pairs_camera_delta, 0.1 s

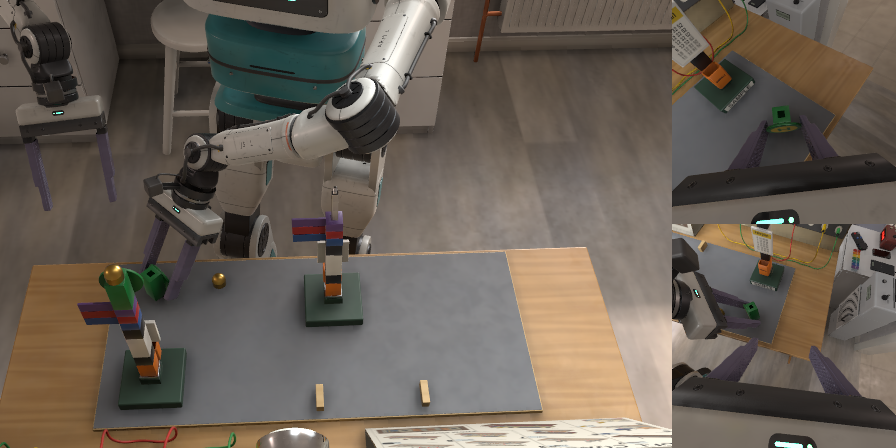R -436 -44 1287, 9 93 35, -98 14 -14, 96. L -310 101 1326, -39 84 37, -74 -53 41, 58. Base. Camera 1148, 1 -62 -78

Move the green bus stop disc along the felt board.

R: position x=+0 y=+0 z=+0 | L: position x=+0 y=+2 z=+3 grip=-9 | base forward=+0 left=+0 turn_left=+0.0
